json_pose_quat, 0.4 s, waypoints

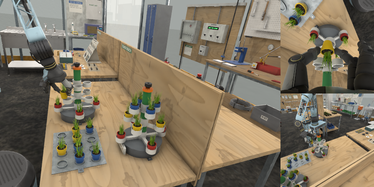R 418 -397 980, 40 17 -90, -40 92 0, 40, tips 0 -32 176, 30 102 174, 0 31 178, -30 103 172. Camera -15 -1368 1408, 69 62 -37, 69 -72 10
{"arm": {"position": [0.418, -0.397, 0.980], "rotation": [0.220, -0.197, 0.954, 0.044], "gripper": 0.040, "thumb": [0.000, -0.032, 0.176], "index": [0.030, 0.102, 0.174], "middle": [0.000, 0.031, 0.178], "ring": [-0.030, 0.103, 0.172]}}

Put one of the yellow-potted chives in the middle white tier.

{"arm": {"position": [0.446, -0.373, 0.969], "rotation": [0.224, -0.199, 0.953, 0.045], "gripper": 0.025, "thumb": [0.000, -0.028, 0.175], "index": [0.030, 0.100, 0.173], "middle": [0.000, 0.024, 0.176], "ring": [-0.030, 0.100, 0.174]}}
